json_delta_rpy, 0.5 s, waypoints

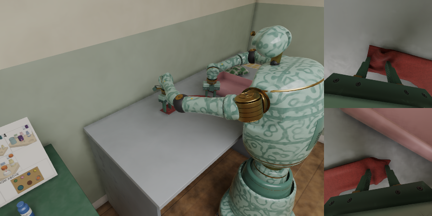R 515 -151 16, 1 0 -100, -80 -60 0, 40. L 650 145 17, -1 0 -100, 7 -100 0, 42. Base. Camera -158 958 789, 60 -57 -56, -71 -70 -5

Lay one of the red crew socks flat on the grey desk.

{"right": {"position": {"x": -0.4, "y": -0.9, "z": -1.5}, "rotation": {"roll": -0.1, "pitch": 0.2, "yaw": 0.0}, "grip": 0.36}, "left": {"position": {"x": -0.4, "y": 1.4, "z": 14.2}, "rotation": {"roll": 0.2, "pitch": 0.0, "yaw": 0.1}}, "base": {"forward": 0.0, "left": -0.1, "turn_left": 0.0}}
